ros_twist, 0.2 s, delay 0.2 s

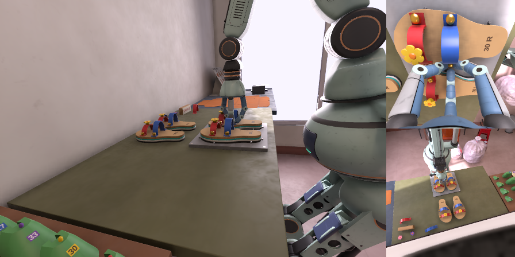R 303 -27 56, 0 0 -100, -85 52 0, 10, tips 0 -14 146, 12 8 147, -9 5 145. Base. Camera 199 699 254, 33 -90 -29, -94 -32 -8

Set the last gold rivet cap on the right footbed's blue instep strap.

twist: {linear: {x: -0.005, y: 0.000, z: 0.026}, angular: {x: 0.00, y: 0.00, z: 0.00}}
gripper: {position: 0.019}
thumb: {thumb_x: 0.000, thumb_y: -0.012, thumb_z: 0.002}
index: {index_x: 0.011, index_y: 0.006, index_z: 0.001}
middle: {middle_x: -0.010, middle_y: 0.005, middle_z: 0.000}
cmd_vel: {linear: {x: 0.000, y: 0.000}, angular: {z: 0.00}}
